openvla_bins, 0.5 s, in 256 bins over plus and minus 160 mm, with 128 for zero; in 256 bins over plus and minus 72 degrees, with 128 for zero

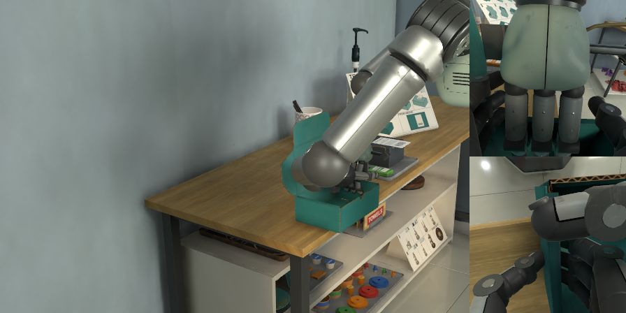R 367 95 1787, -7 98 19, -65 10 -76, 4, tips 0 -11 144, 23 11 145, 0 11 146, -23 11 146. L 365 42 1764, 65 -6 76, 75 20 -63, 92, tips 0 56 145, 23 -54 147, 0 -54 147, -23 -54 147. Base. Camera 1473, -4 -95 -32

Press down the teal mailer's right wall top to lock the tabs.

128 128 128 128 128 128 0 128 128 128 128 128 128 128 128 128 128 128 128 128 136 131 128 128 128 186 128 128 128 128 128 128 128 128 128 128 128 128 128 128 128
